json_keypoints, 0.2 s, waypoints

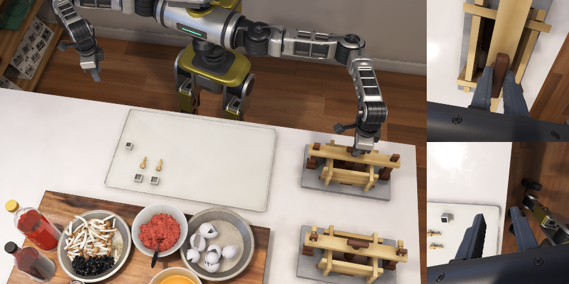R 351 -260 223, 0 0 -100, -84 -54 0, 34. L 223 652 175, 0 0 -100, -96 -28 0, 15. Base. Camera 1036 612 1432, -44 -27 -86, -46 89 -4
{"right": {"points": [350.5, -260.1, 342.6, 373.4, -245.7, 222.6, 328.2, -274.8, 222.5]}, "left": {"points": [222.4, 651.3, 295.2, 206.0, 646.7, 175.1, 239.4, 656.5, 175.2]}, "base": [0.0, 0.0, 0.000]}

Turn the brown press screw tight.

{"right": {"points": [349.8, -259.8, 342.2, 372.8, -245.4, 222.2, 327.5, -274.5, 222.1]}, "left": {"points": [222.8, 651.4, 293.4, 187.7, 639.4, 173.3, 258.4, 664.1, 173.5]}, "base": [-0.1, 0.0, 0.000]}
